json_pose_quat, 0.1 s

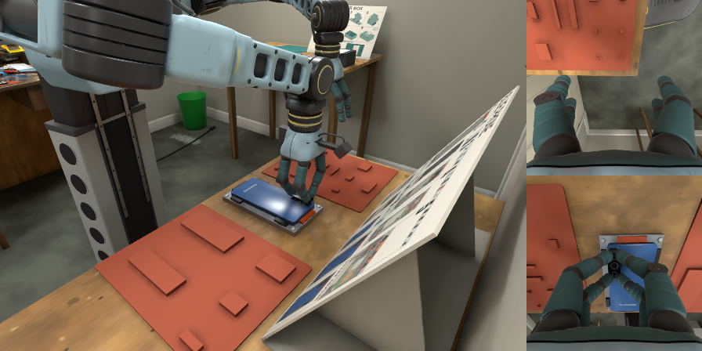R 435 11 48, 0 0 -100, -21 -98 0, 3, tips 19 -9 131, 19 10 131, -19 10 131, -19 -9 131. L 373 304 110, 0 -1 -100, -98 21 0, 112, tips 18 66 131, 19 -66 131, -19 -66 131, -19 66 131. Base. Camera 625 -497 405, -41 76 -51, 88 47 -2
{"right": {"position": [0.435, 0.011, 0.048], "rotation": [0.000, 0.994, -0.106, 0.000], "gripper": 0.003, "thumb": [0.019, -0.009, 0.131], "index": [0.019, 0.010, 0.131], "middle": [-0.019, 0.010, 0.131], "ring": [-0.019, -0.009, 0.131]}, "left": {"position": [0.373, 0.304, 0.110], "rotation": [0.002, 0.630, -0.777, 0.003], "gripper": 0.112, "thumb": [0.018, 0.066, 0.131], "index": [0.019, -0.066, 0.131], "middle": [-0.019, -0.066, 0.131], "ring": [-0.019, 0.066, 0.131]}, "base": [0.000, 0.000, 0.000]}

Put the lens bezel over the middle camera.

{"right": {"position": [0.435, 0.012, 0.044], "rotation": [0.001, 0.995, -0.102, -0.001], "gripper": 0.000, "thumb": [0.019, -0.004, 0.129], "index": [0.019, 0.002, 0.128], "middle": [-0.019, 0.003, 0.128], "ring": [-0.019, -0.002, 0.128]}, "left": {"rotation": [0.001, 0.630, -0.777, 0.002], "thumb": [0.019, 0.066, 0.131]}}
